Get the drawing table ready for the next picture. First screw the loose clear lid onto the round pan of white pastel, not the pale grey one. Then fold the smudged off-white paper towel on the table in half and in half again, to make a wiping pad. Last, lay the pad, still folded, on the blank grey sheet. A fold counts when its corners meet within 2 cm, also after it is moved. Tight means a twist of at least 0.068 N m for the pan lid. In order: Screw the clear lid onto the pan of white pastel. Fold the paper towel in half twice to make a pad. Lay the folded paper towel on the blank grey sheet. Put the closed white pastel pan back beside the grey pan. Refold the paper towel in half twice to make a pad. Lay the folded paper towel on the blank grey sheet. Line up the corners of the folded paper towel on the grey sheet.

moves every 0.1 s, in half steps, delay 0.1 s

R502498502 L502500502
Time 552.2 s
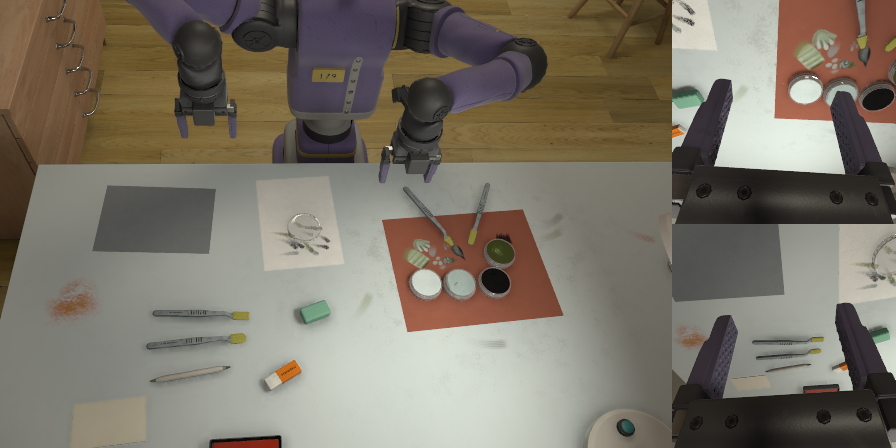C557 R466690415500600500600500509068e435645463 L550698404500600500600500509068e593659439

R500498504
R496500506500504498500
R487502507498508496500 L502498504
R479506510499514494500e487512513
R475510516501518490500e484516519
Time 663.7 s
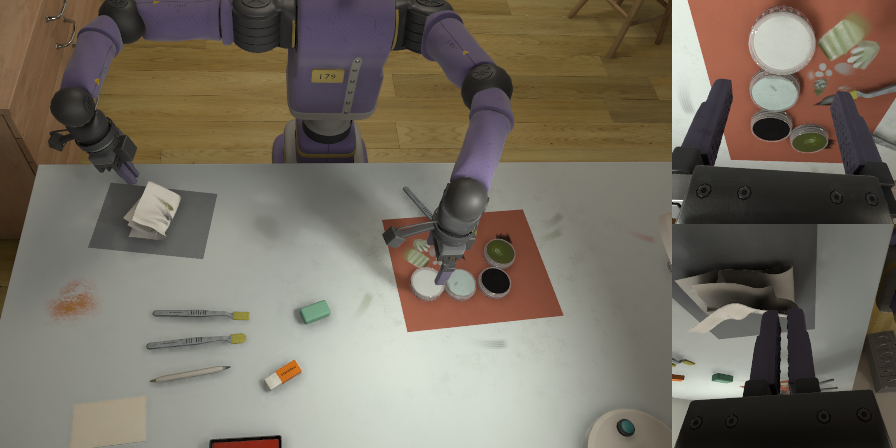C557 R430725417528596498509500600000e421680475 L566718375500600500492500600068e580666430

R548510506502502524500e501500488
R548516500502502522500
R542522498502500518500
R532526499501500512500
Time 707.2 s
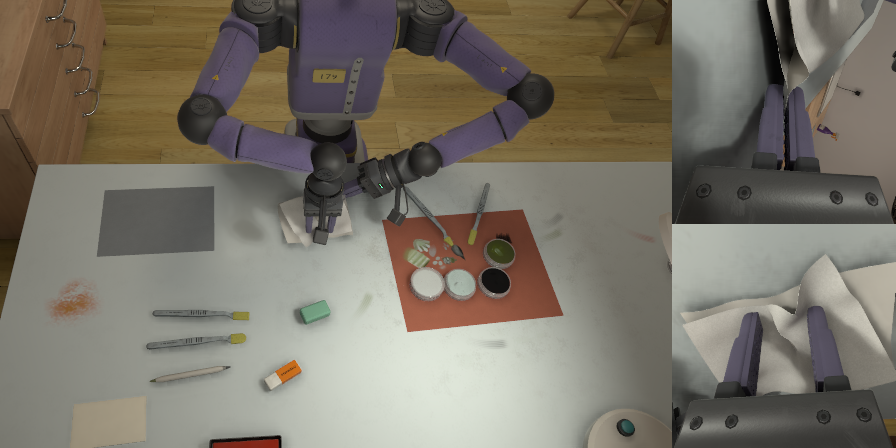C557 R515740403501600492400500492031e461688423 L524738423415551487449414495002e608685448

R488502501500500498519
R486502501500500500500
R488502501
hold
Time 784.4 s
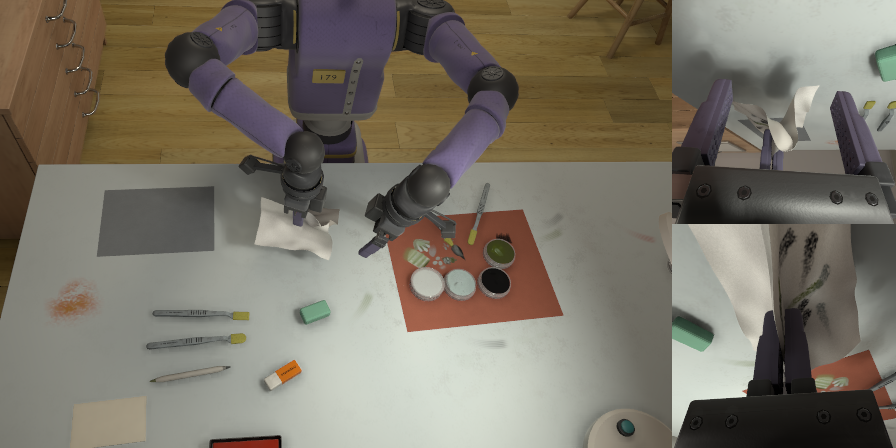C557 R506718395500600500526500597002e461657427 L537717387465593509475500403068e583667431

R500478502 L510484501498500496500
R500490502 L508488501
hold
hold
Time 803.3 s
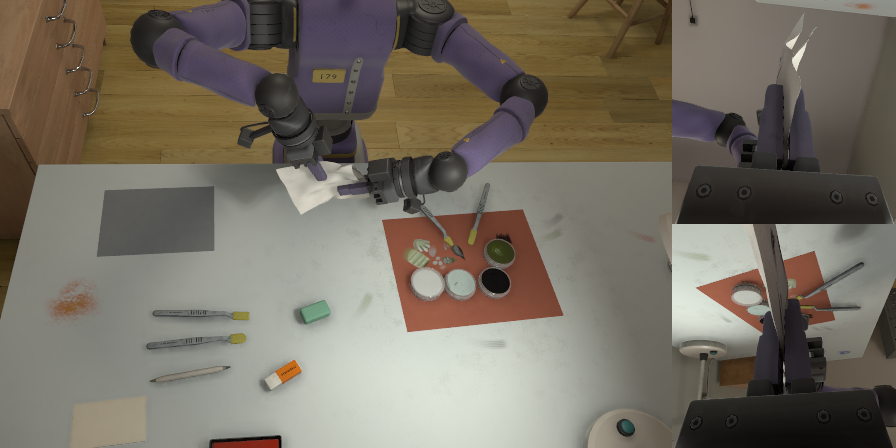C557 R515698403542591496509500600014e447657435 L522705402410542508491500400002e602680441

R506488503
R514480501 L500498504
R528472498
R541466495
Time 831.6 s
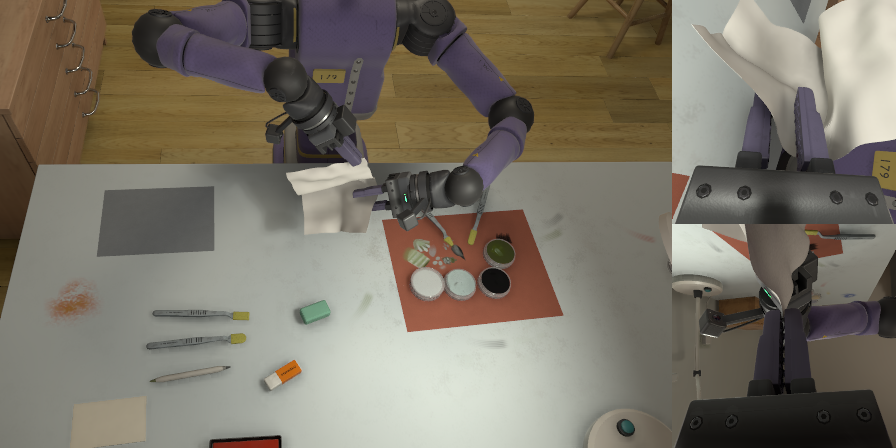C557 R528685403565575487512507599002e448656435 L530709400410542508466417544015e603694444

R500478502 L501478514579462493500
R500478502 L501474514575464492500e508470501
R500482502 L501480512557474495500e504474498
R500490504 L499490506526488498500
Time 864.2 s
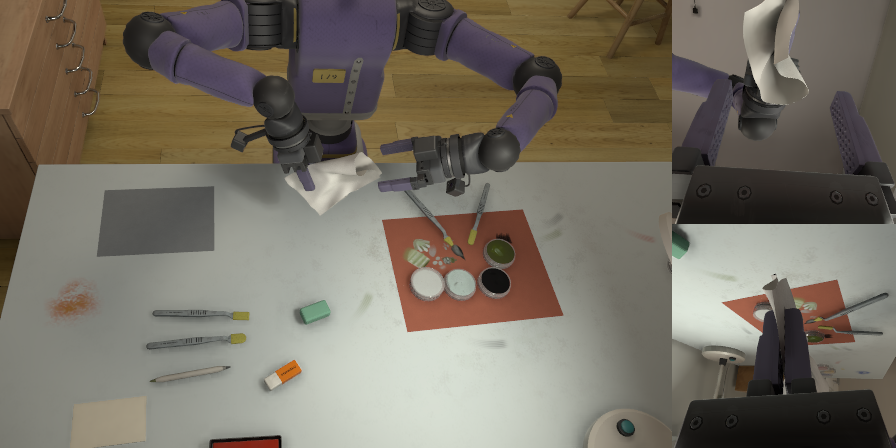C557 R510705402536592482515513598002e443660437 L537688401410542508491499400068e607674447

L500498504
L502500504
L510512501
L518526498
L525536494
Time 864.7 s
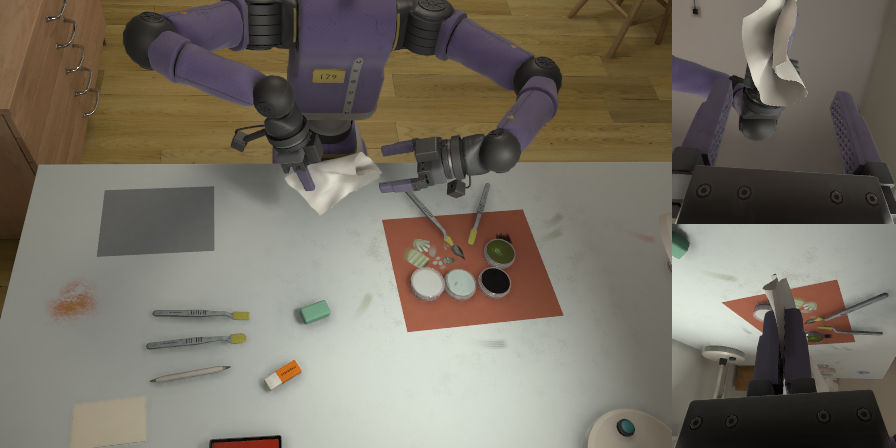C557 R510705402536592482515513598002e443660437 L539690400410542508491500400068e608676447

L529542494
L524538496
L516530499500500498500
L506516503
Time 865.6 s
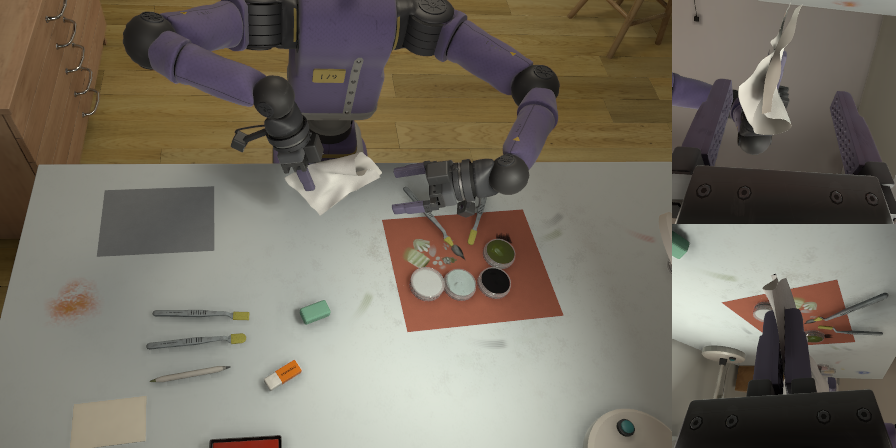C557 R510705402536592482515513598002e443660437 L545700399410542508491500400068e609680448

L475440508493504493500
L467430509491504489500
Re504500496 L459434511491504487500e477452482
L453454510493504487500
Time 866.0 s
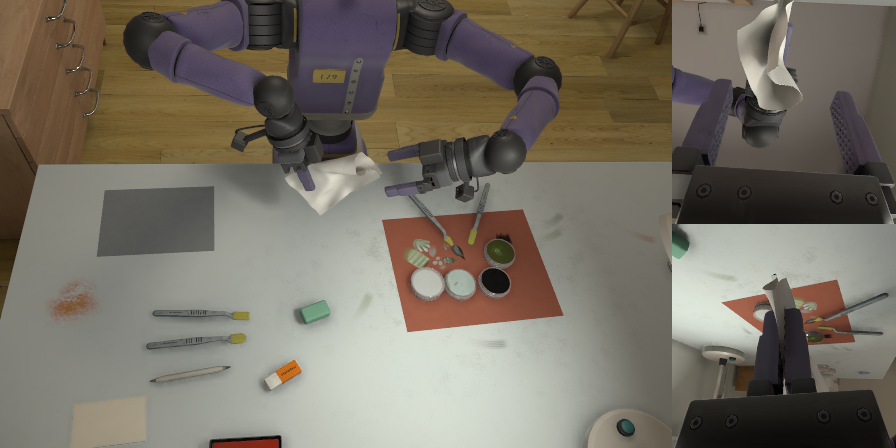C557 R510705402536592482515513598002e443660437 L538686400414550508488495401068e606671446

R500498502 L449480508493502487500
L443510507495502490500
L437534509497502494494
L437544509496502496500
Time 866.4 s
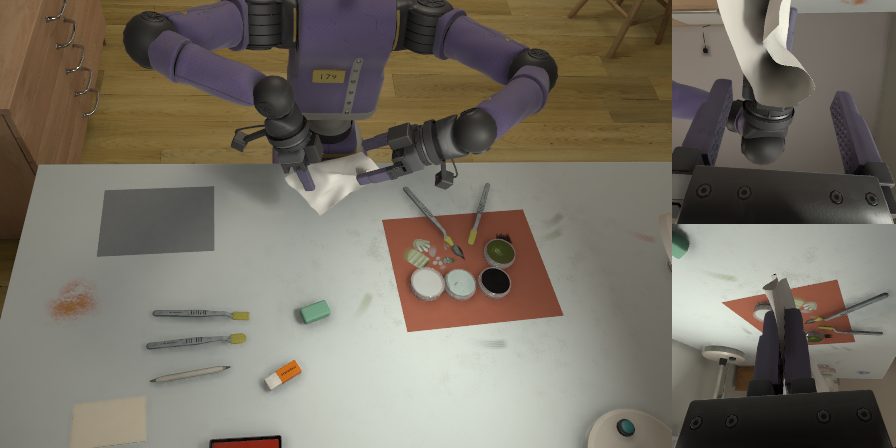C557 R510705402536592482515513598002e443659437 L525687401418557507485492401068e600667441

L445540509498500498474
L465524507
L486510505500500502462
hold
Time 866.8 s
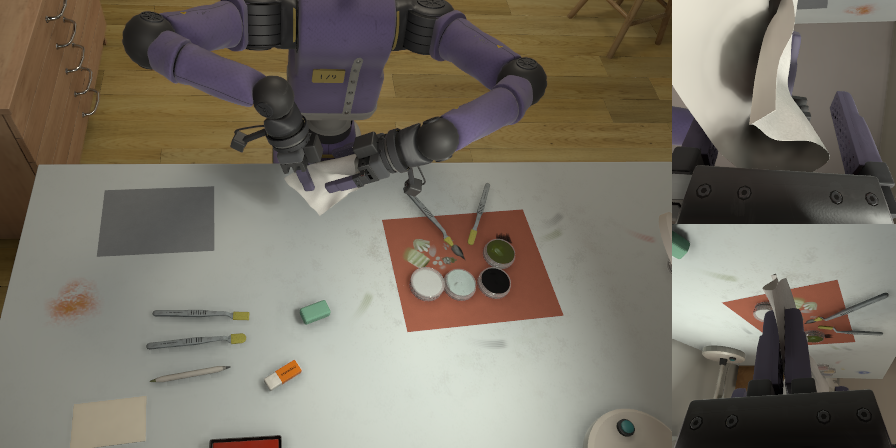C557 R510705402536592482515513598002e443660437 L517693402419558507485491402068e597669438

L502500504500500500500
L502498504500500500462
hold
hold
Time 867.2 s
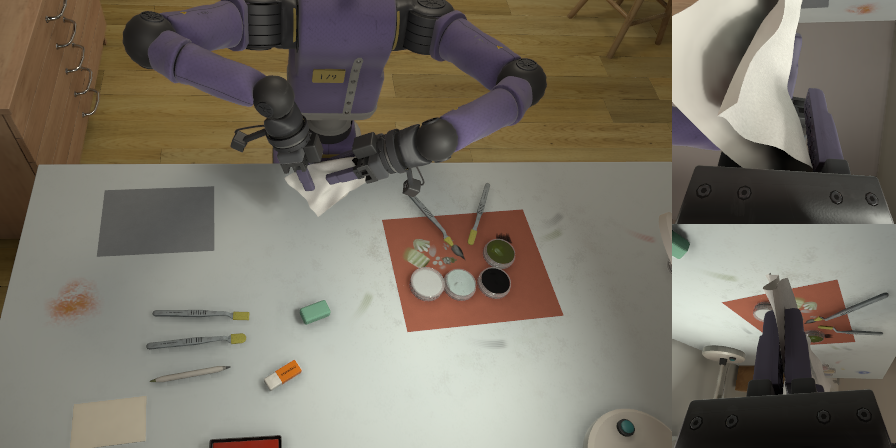C557 R510705402536592482515513598002e443660437 L517693402418557507485491402020e597669438

hold
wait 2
L500500504500500500490
L501500506500500500490
L501500508500500500490
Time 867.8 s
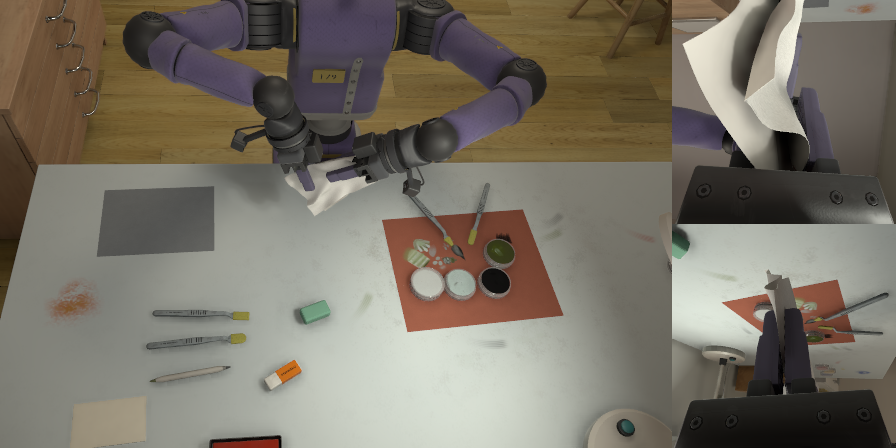C557 R510705402536592482515513598002e443660437 L517693402418557508485491402020e597669438

L501498506500500500492
hold
hold
L500500502500500500495
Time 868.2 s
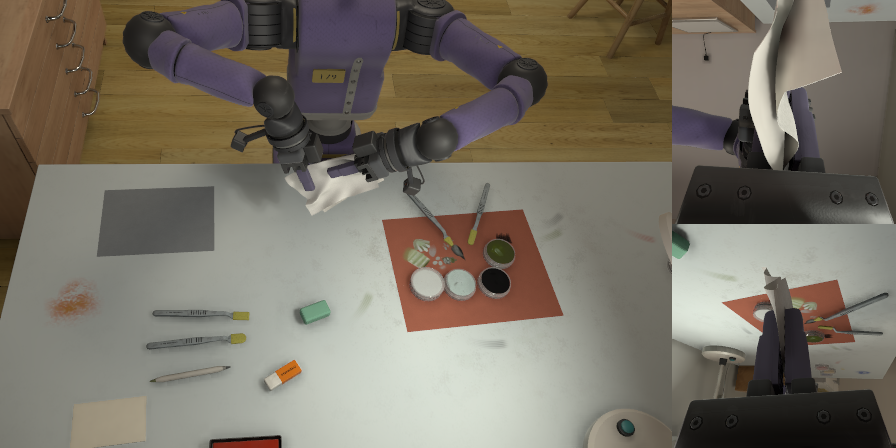C557 R510705402536592482515513598002e443659437 L517693403418557508485492402006e597669438

hold
hold
L500498504
hold
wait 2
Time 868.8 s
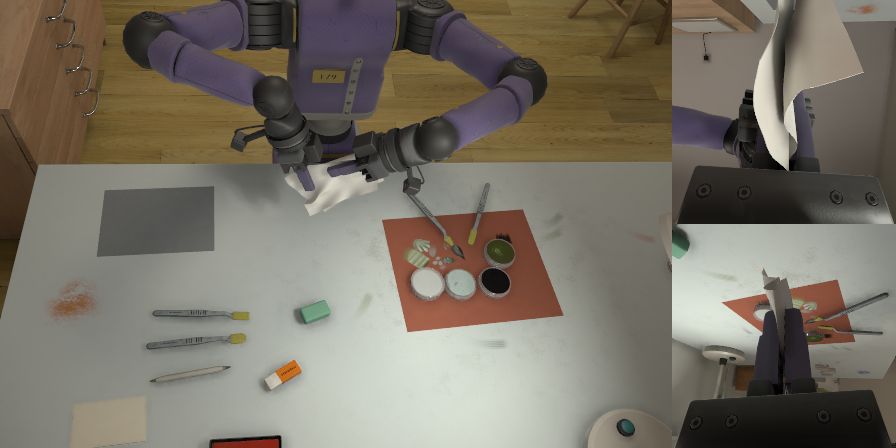C557 R510705402536592482515513598002e443660437 L517693403418557508485492402002e597669438

R502498502500500500528
hold
hold
hold
hold
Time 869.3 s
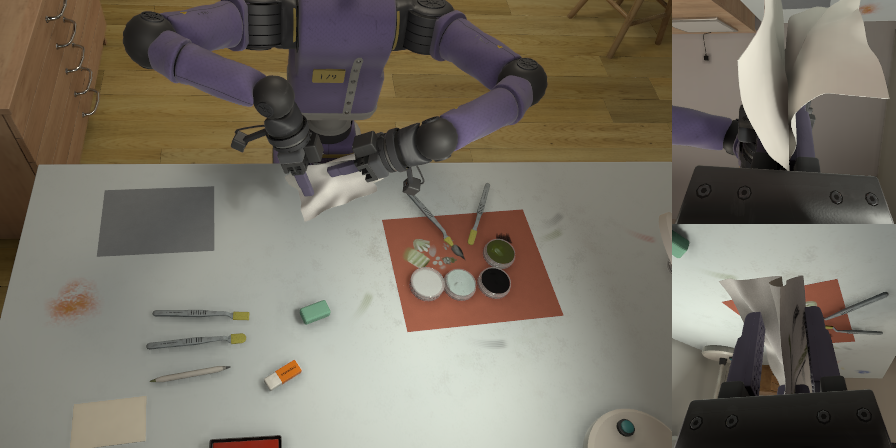C557 R510705402536592482515513598030e443659437 L517693403418557508485492402002e597669438

hold
R500498504502498500520
R497490506
R493476507504500500512
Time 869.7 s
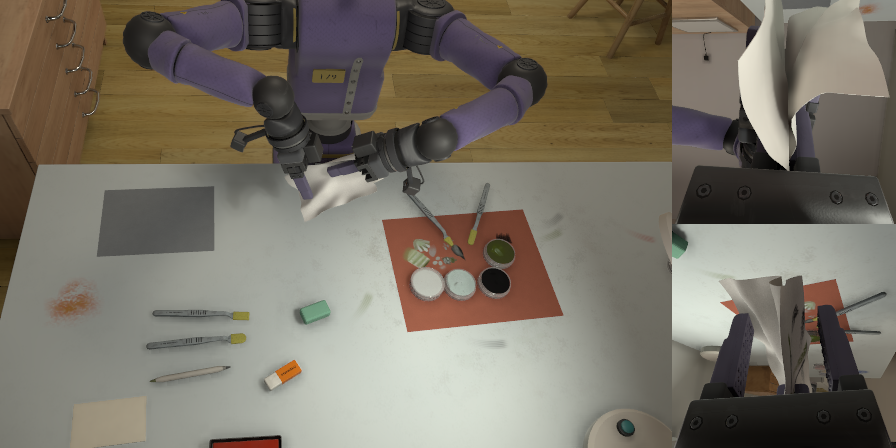C557 R510704403536592483514512598050e443659437 L517693403418557508485492402002e597669438

R491458509506500504500
R491444509503498508500
R493436509503500508500
R495438508501500508500
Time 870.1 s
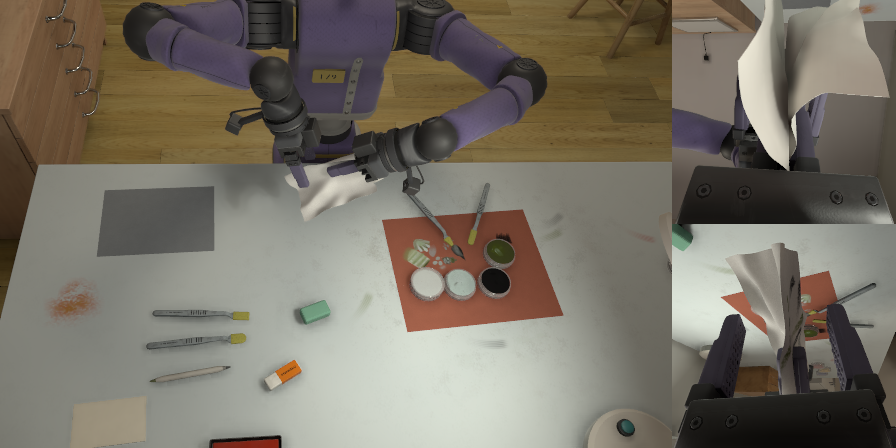C557 R508692404532594487514509599056e444655439 L517693403418557508485492402002e597669438

R499452506499500508500
R504468504
R504486504
R502496502
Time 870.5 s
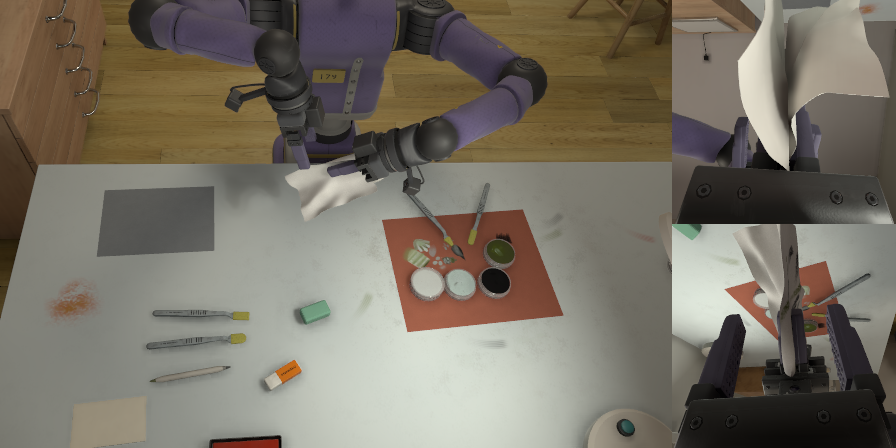C557 R508685405528595486513510599056e447651439 L517693403418557508485492402002e597669438

hold
hold
R504498494512494499500 L500500502488508501500
R511498485522490498500 L500500500478514502500
R516500481524490498500 L500498496474518502500
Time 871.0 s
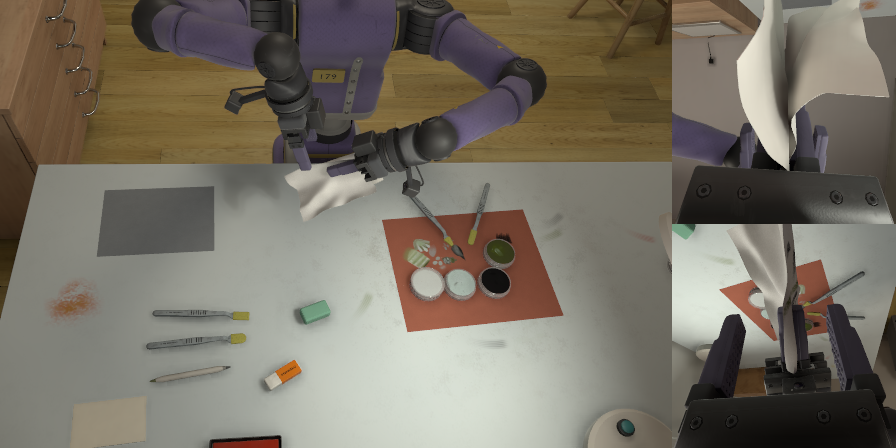C557 R509685403529595496510501600056e450652436 L517693403418557507480483404002e597669438

R513502485522490498500 L500496498476518502500
R509502493512494499500 L500498502486510501500
hold
R500498504
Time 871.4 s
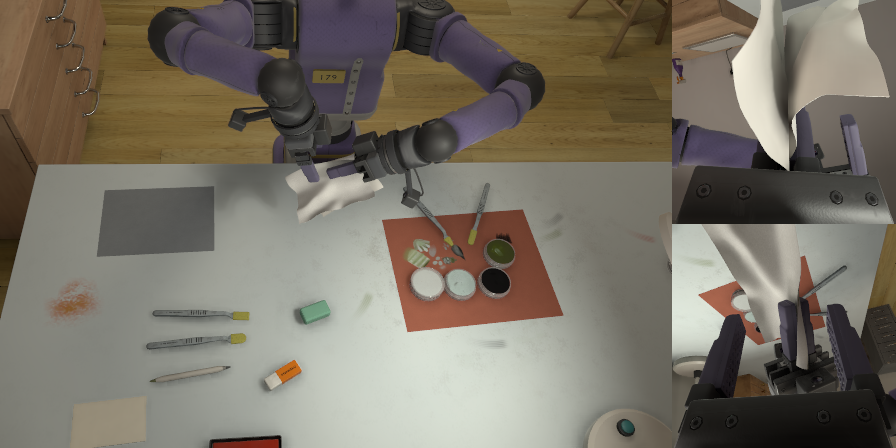C557 R511685400530595508505491599056e455653432 L517693402419558508472472408002e596670437

hold
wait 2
R500500502
R498500502
hold
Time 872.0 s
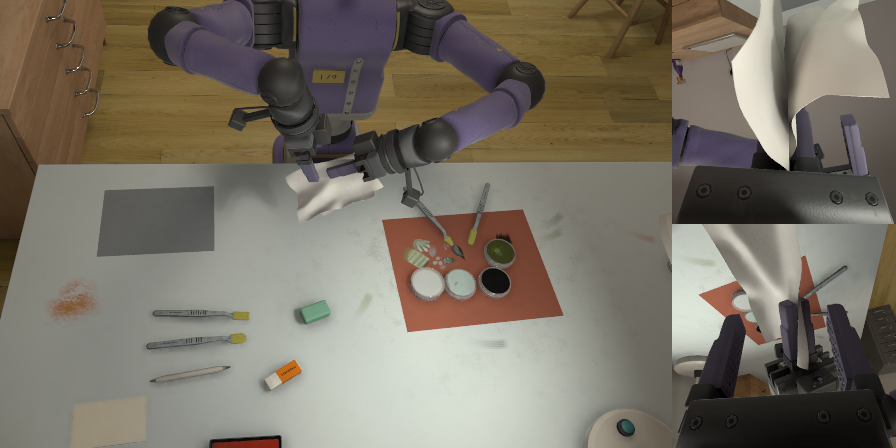C557 R511685400530595507505491599056e455653432 L517693402419558508472472408002e596670437

hold
hold
R501506512494502501496 L502498504512490499500
R500514520488506505490 L501500506526480498500
R504524520483508507500 L501500508530480499500
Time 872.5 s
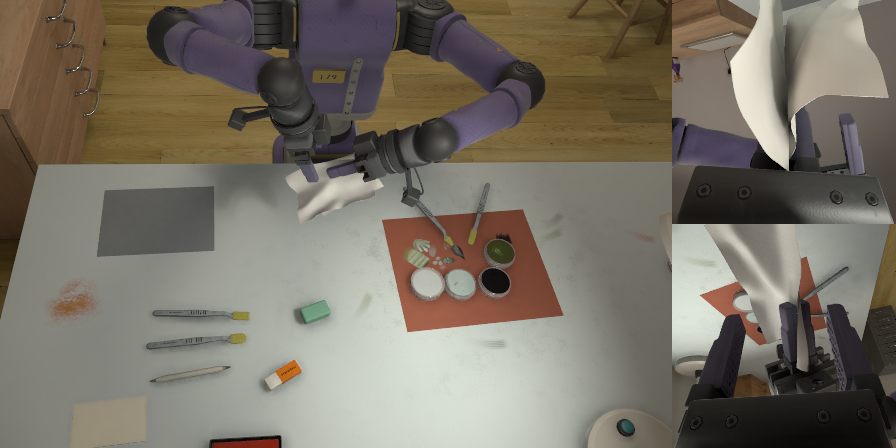C557 R511686401529596504506494600052e453652434 L517693402419558507477479405002e597669438

R513532513484506505490 L501500508526482498500
R518534506488506503500 L501500506514490497500
R518532502492504501480
R514524501496502502500 L500498502
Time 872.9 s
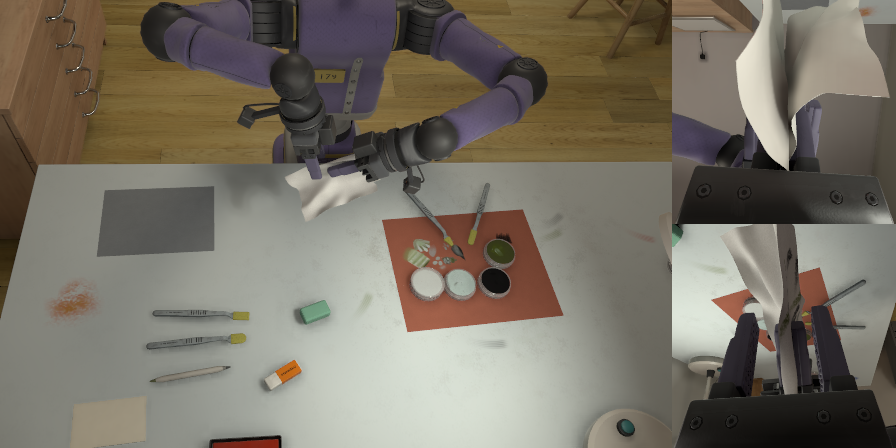C557 R513694403526596492512505599029e452653434 L517693403419558507487494401002e597668438

R508514503
R504504502
hold
hold
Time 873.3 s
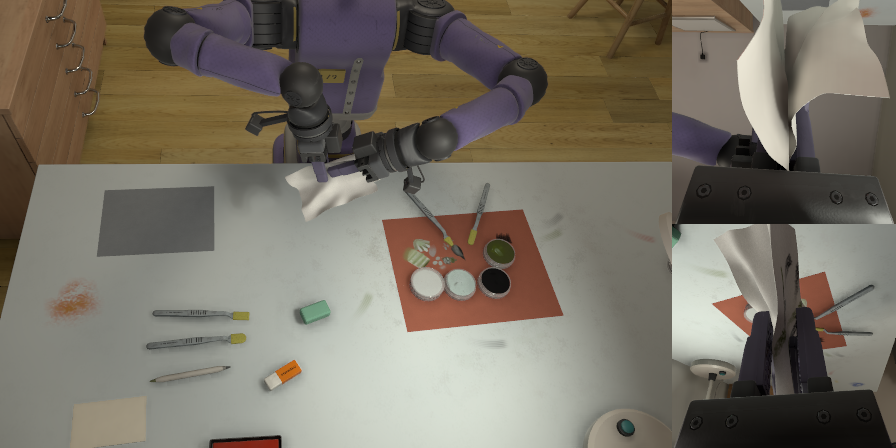C557 R515696403525596491512506599016e453653433 L517693403419558508487494401002e597668438

R494500503500498498496
R488502505502498496484
R490500505
R496498504500500498500
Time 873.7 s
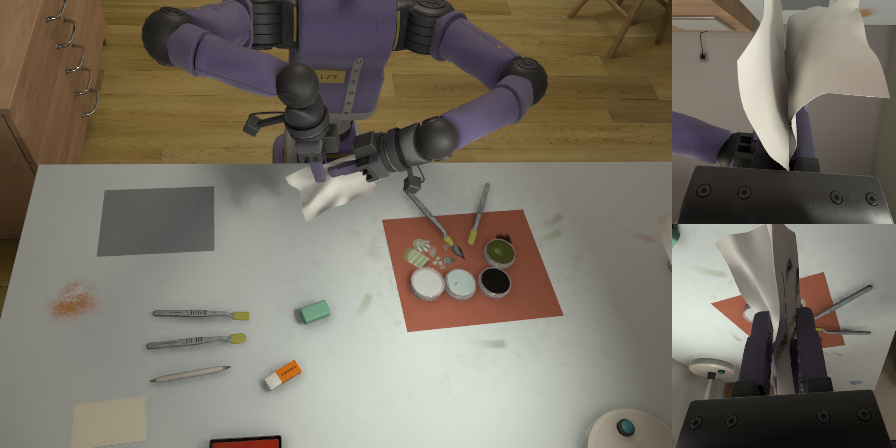C557 R513697403527596492511505599007e451654434 L517693403419558508486494401002e597668438

hold
hold
hold
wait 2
L502498504504498500510
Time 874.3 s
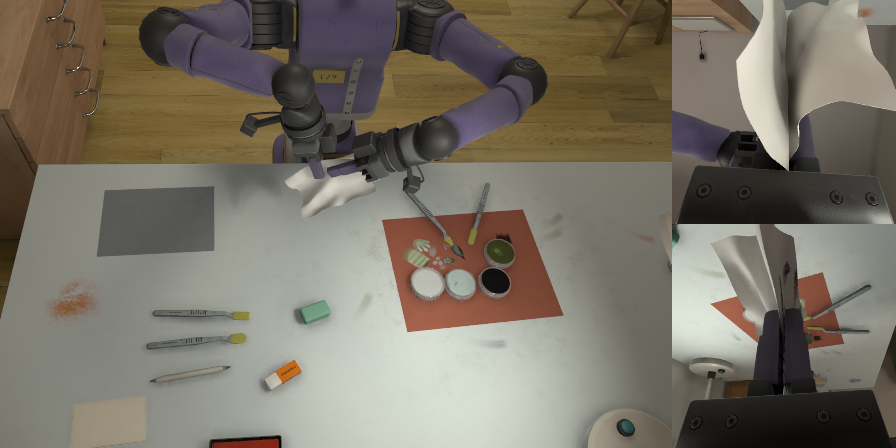C557 R513697403527596492511505599002e451654434 L517693403419558507487494401002e597668438

L502498504510494501520
L500496502522484500500
L498490502536474499505
L496486502546468500500
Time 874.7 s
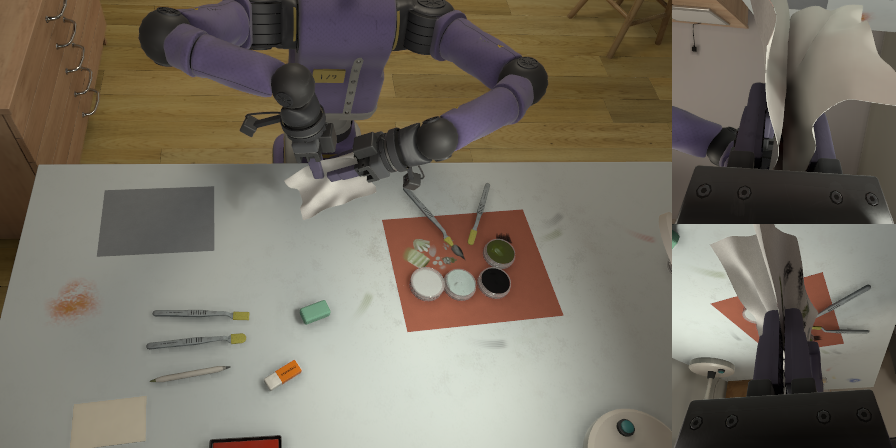C557 R513697403527596492511505599002e451654434 L517693403418557507496507400024e597667438

L494482503550466500500
L496484504544472502500
L496490502532480503486
L498494502516490501500
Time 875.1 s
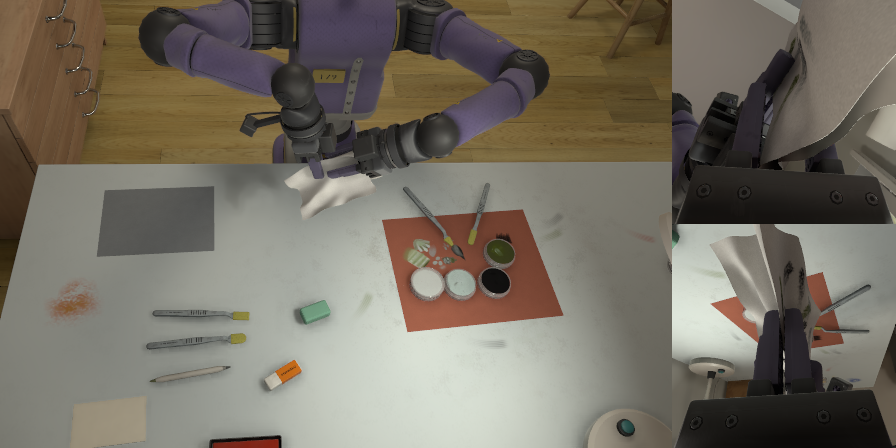C557 R513697403527596492511505599002e451654434 L516690403416554508518541410024e596665439

hold
L500498502500500500500
hold
hold
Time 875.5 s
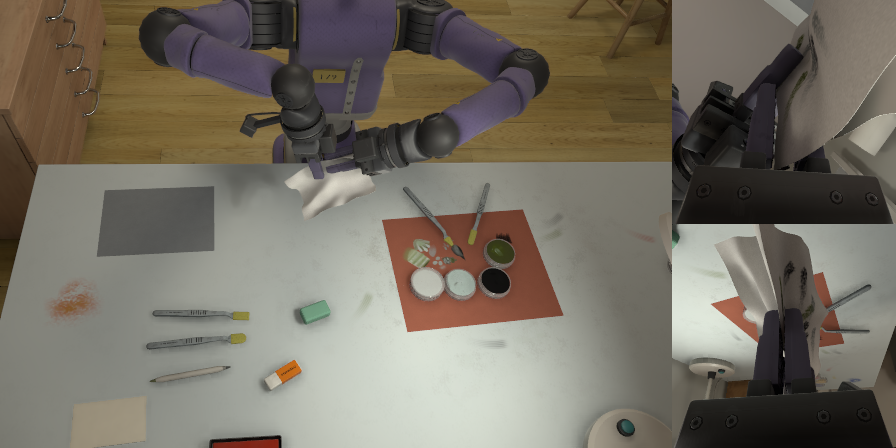C557 R513697403527596492511505599002e451654434 L516689403416553508520545413011e596664439

L502500502498500500494
L502500502492502499494
L502500500484508501500
R500498504 L502500500470520503500
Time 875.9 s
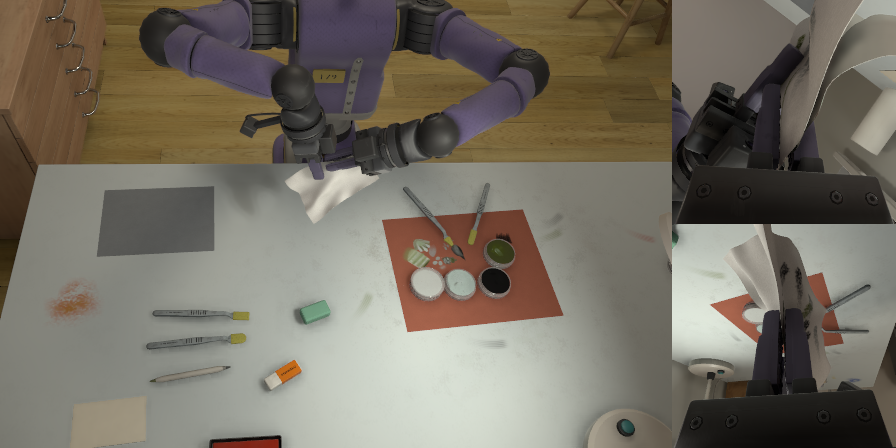C557 R513697403527596493511504599003e451655434 L516689403416553508518541411005e596665439

L502502502453528504500
L502502502441534505490
L502500504437538505500
L502500504445534505500
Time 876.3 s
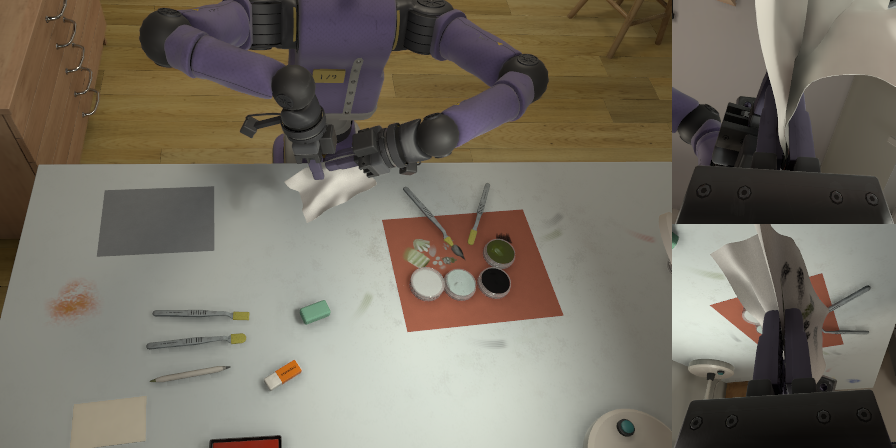C557 R513697403527596493511504599002e451654434 L516689403416553508495506400002e597668438

L502500504459526505500
L502500502492504501500
L502500502522486498500
L502500502520488498500
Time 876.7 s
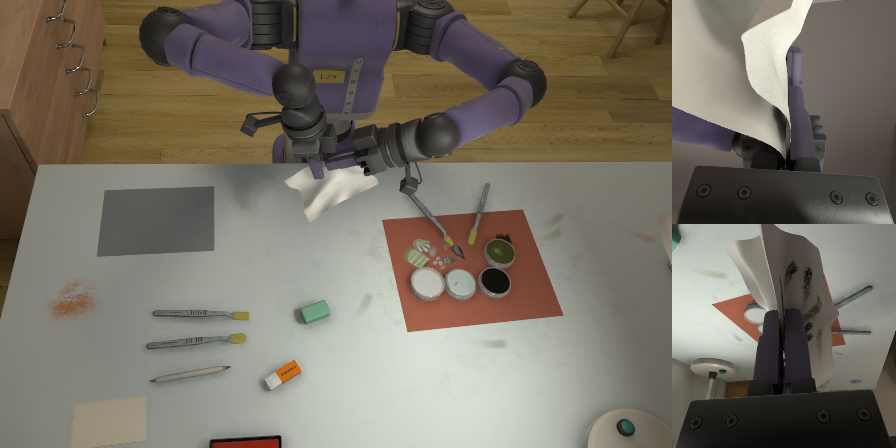C557 R513697403527596491512506599002e451654434 L516689403415553508485490402002e597669438

hold
hold
L502500502500500500512
hold
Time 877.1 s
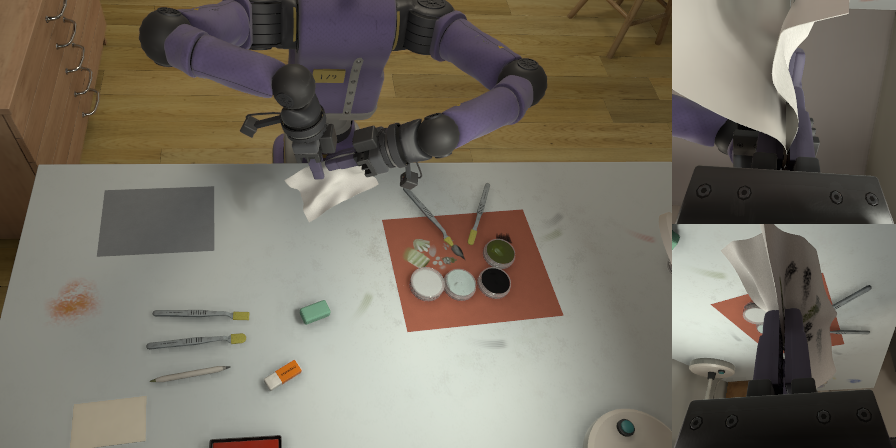C557 R513697403527596492511505599002e451654434 L516689403415553508488496401002e597669438

hold
L500500504
L502498504498500500526
L514490501500498500500
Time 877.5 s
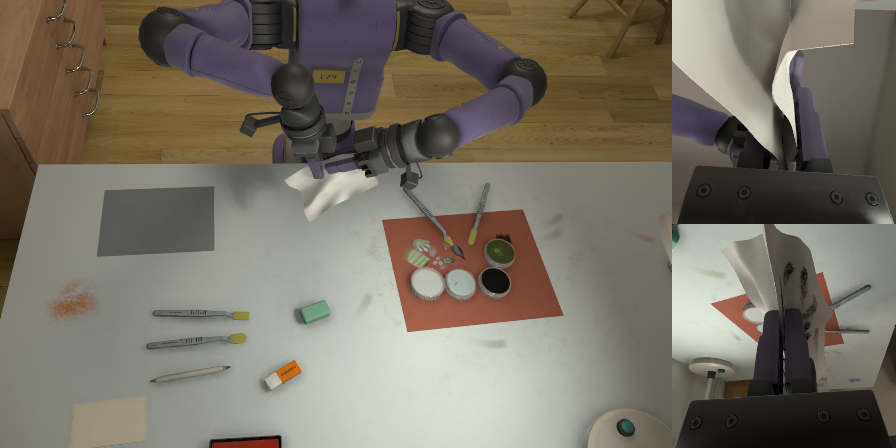C557 R513697403527596492511505599002e451654434 L516689403415553508488496401021e597669438

L528480500504498502532
R502498502502500496500 L546470498505498506500
R502498502503498492500 L561466495503498508514
R504498502503498490500 L567472496503498508500
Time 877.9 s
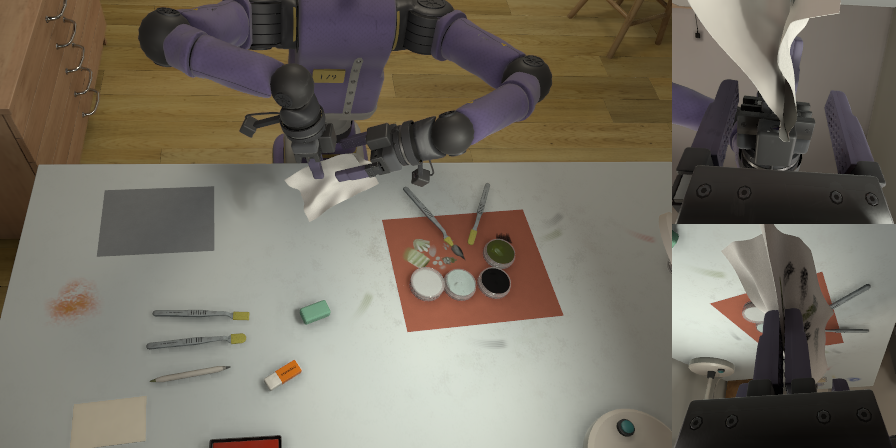C557 R513697403529595493511504599002e450655434 L524684402414550508490498401067e602669442

R504500502501498486500 L564482498505498508500
R502500502501498484500 L554500499503500510500
R500498502501498484500 L540516499501500508500
R500498502501498490500 L522514500
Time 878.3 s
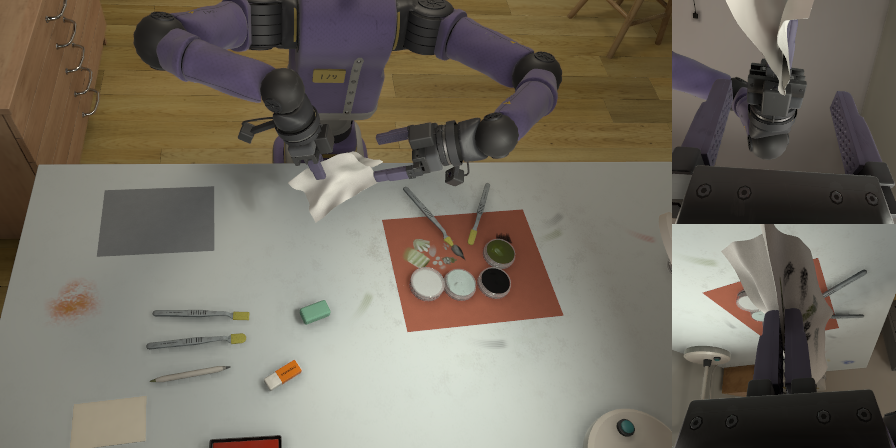C557 R514697403539592495510501600002e447658435 L537682401410543508491500400068e607672446

L506504503500500502500
hold
hold
L508528501
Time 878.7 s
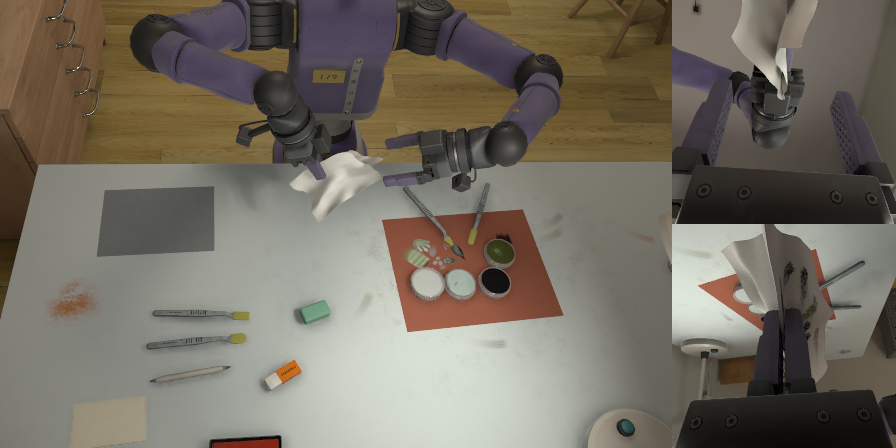C557 R514697403542591496509501600002e446659435 L539684401410542508491500400068e607673447

L518558500
L518566502
L512560503
L504544502
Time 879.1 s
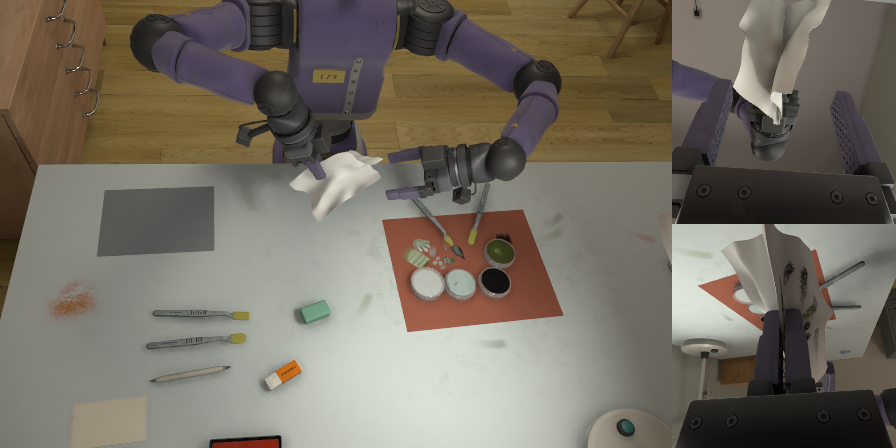C557 R514697403542591496509501600002e446659435 L542696401410542508491500400068e609679448

L500526502
hold
hold
hold
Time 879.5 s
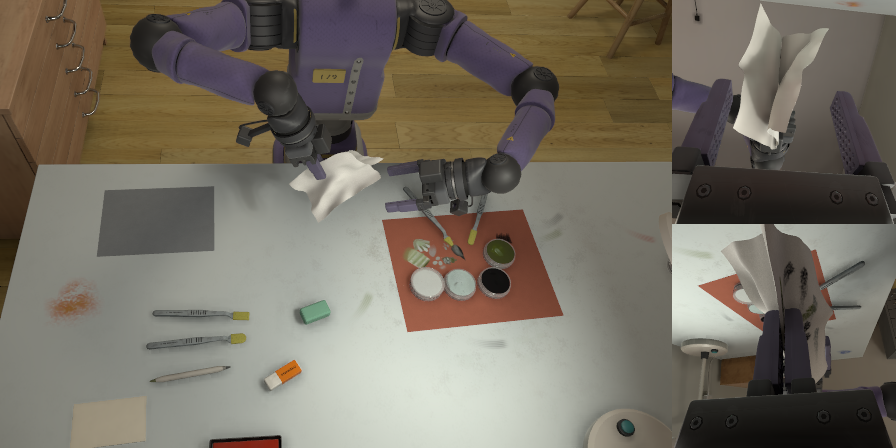C557 R514697403542591496509501600002e446659435 L543701400410542508491500400068e609681448

hold
R500500504502500504500 L499472506499500494500
R500500504501500510500 L495444508499500488500e494456496
R500498502501500516500 L483432509499500484500e487450489
